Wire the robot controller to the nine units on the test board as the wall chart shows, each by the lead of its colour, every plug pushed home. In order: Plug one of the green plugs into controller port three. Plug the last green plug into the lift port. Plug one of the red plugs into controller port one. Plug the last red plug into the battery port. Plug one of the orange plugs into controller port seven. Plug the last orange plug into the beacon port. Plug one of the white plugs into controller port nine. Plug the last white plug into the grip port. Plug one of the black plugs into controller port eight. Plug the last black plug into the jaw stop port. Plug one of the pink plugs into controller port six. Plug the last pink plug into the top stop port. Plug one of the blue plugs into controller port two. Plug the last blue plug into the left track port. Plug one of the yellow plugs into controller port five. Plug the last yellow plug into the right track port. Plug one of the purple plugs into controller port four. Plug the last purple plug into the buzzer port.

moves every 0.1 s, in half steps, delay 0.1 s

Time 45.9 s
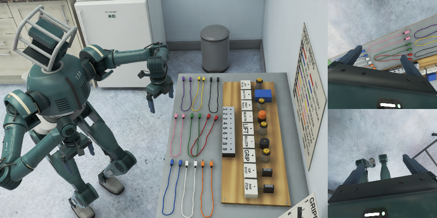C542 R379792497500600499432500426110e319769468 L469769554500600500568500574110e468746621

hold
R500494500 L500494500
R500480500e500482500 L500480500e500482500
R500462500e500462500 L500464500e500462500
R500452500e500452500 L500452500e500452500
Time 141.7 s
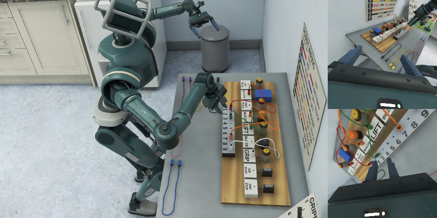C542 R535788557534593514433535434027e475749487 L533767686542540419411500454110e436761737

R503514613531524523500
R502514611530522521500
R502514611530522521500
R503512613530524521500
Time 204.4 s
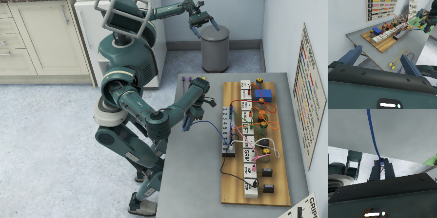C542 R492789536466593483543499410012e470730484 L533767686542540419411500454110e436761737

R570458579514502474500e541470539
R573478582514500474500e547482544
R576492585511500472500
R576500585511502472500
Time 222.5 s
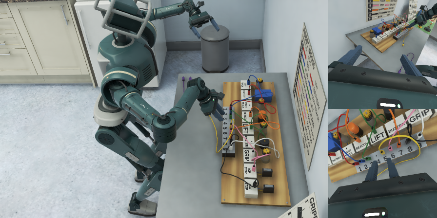C542 R533792550547588498468515406027e474738485 L533767686542540419411500454110e436761737

R474484534535530538500
R476498543535530538500
R480512549535530538500
R484518548535530538500
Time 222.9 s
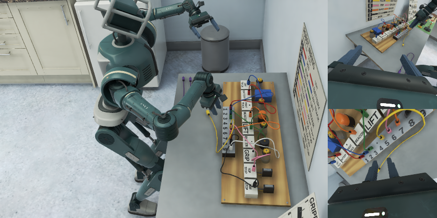C542 R528790557523596514444525421027e475737487 L533767686542540419411500454110e436761737

R486522547535528538500
R486524549537530538500
R488526547537530538500e506532507
R488528542535530538500e503532505
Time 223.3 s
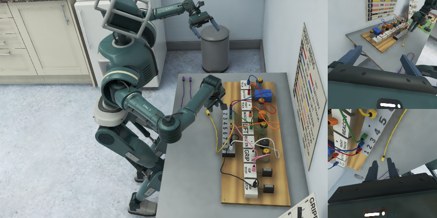C542 R525794567502593537422524443027e478743489 L533767686542540419411500454110e436761737

R489534536535528538500
R489540530534528536500
R494540516532528535500
R497538505529524530500
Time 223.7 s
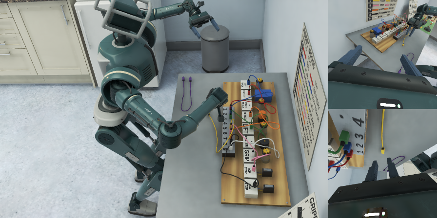C542 R523802574488580559407512465027e478751489 L533767686542540419411500454110e436761737

R498538501523520525500
R498534499517514518500
R499520498509508510500
hold
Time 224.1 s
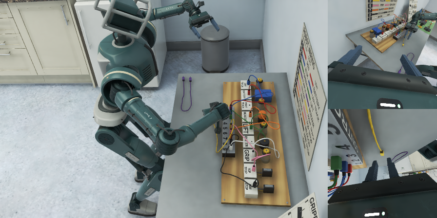C542 R522809574485567573402500479027e474760489 L533767686542540419411500454110e436761737

hold
R498504507499500498503
R492518539499502498503
R486534572500504500495
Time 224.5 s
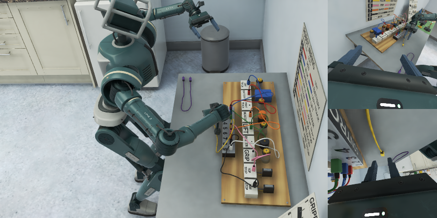C542 R522810575486567573402501480030e474760489 L533767686542540419411500454110e436761737

R487538568500504500500
R490534540
R496528518
R498524507
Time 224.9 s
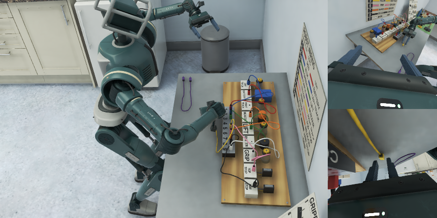C542 R520817587487567573402501482025e478764494 L533767686542540419411500454110e436761737

R501516502
R500508500e502498501
Re504494501
hold
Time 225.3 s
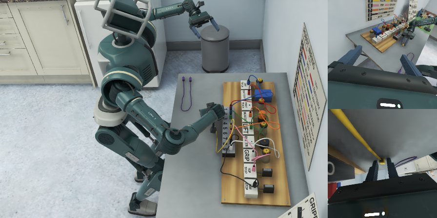C542 R520820588487567573402501482025e478765495 L533767686542540419411500454110e436761737

hold
R500500500500500500475
hold
hold
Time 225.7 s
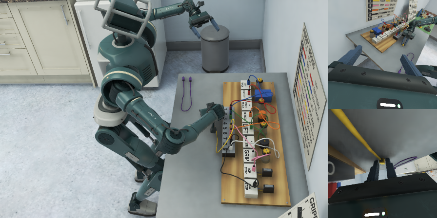C542 R520820588487567573402501482016e479765495 L533767686542540419411500454110e436761737

hold
hold
R500504500
R500508500
hold
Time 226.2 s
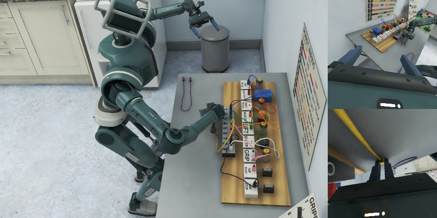C542 R520820588487567573402501482012e479765495 L533767686542540419411500454110e436761737

hold
R502488501495498497500
R505466503490496494500
R510442506480492489500
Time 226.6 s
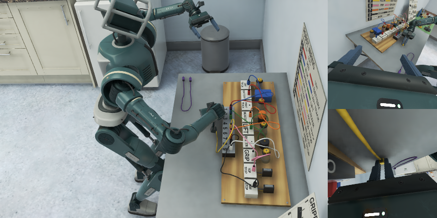C542 R520819588487568572402502481012e479765495 L533767686542540419411500454110e436761737

R518430506471488483500
R532422504461484477500
R546418502456482472500
R556414500453480471500
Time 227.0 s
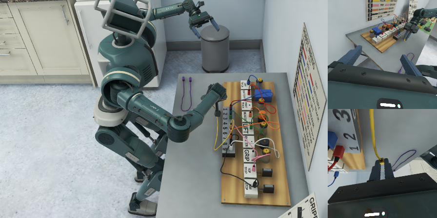C542 R527802589493586550406511468012e489748500 L533767686542540419411500454110e436761737

R564416498453480471500
R569420496451480470500
R576428497451480470500
R586444498451480470500e530428591
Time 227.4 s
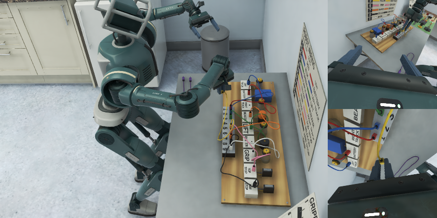C542 R539787588505598521413515453012e496734511 L533767686542540419411500454110e436761737

R597466497453480469500
R604486495453480469500
R604506493453480469500
R589536493453480469500
